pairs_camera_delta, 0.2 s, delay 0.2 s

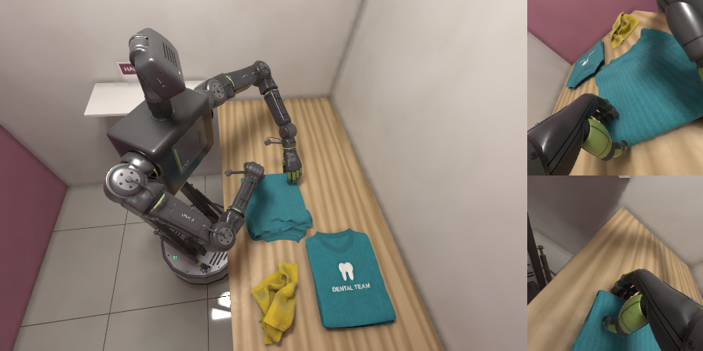R -74 19 1180, -7 60 80, -9 -80 59, 46, tips 15 16 124, 21 77 125, 4 77 125, -12 78 122, -28 80 109. L 114 1 1211, -6 60 80, -29 -78 56, 46, tips 15 -17 125, 21 -77 125, 4 -77 125, -12 -78 122, -28 -80 109. Base. Camera 1020, 7 -56 -82

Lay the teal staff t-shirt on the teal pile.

R: position x=+0 y=+0 z=-1 grip=+1 thumb thumb_x=+0 thumb_y=+0 thumb_z=+0 index index_x=+0 index_y=+0 index_z=+0 middle middle_x=+0 middle_y=-1 middle_z=+0 ring ring_x=+0 ring_y=+0 ring_z=+0 little little_x=+0 little_y=+0 little_z=+0 | L: position x=+0 y=+2 z=-2 grip=+1 thumb thumb_x=+0 thumb_y=+1 thumb_z=-1 index index_x=+0 index_y=+0 index_z=+0 middle middle_x=+0 middle_y=+0 middle_z=+0 ring ring_x=+0 ring_y=+0 ring_z=+0 | base forward=+0 left=+0 turn_left=+0.0
